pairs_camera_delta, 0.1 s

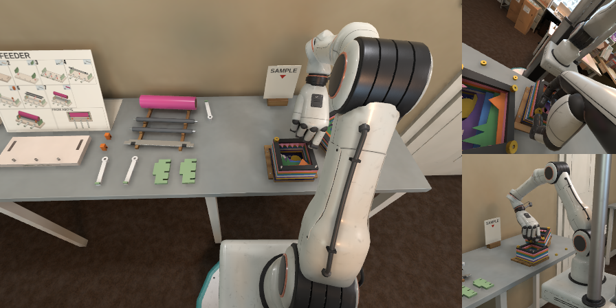R 272 -51 792, -1 57 82, -14 81 -57, 7, tips 23 47 154, 26 86 156, 9 64 89, -14 60 80, -31 59 72. Base. Head 0 54. Camera 1473, 0 -58 -81

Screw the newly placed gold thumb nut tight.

position x=-1 y=+1 z=-1 rotation rx=-0.1 ry=-16.5 rz=-23.9 grip=-1 thumb thumb_x=+0 thumb_y=+0 thumb_z=+0 index index_x=+0 index_y=+0 index_z=+0 middle middle_x=+0 middle_y=-1 middle_z=+8 ring ring_x=+0 ring_y=-1 ring_z=+2 little little_x=+0 little_y=+0 little_z=+4 | base forward=+0 left=+0 turn_left=+0.0
